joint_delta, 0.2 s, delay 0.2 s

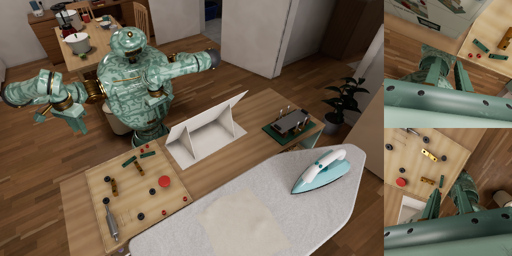R joints 160 57 -114 100 -111 142 37, 421 -326 328, 0 0 -100, -75 -66 0, 31. L joints 128 16 -87 109 -101 112 68, 380 12 209, 0 2 -100, 18 -98 -1, 26. Torso joints 239. Base. Camera 1139 -199 889, -63 30 -72, 49 87 -6

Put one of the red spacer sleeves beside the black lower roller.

L440341477419457438599500 B500500500
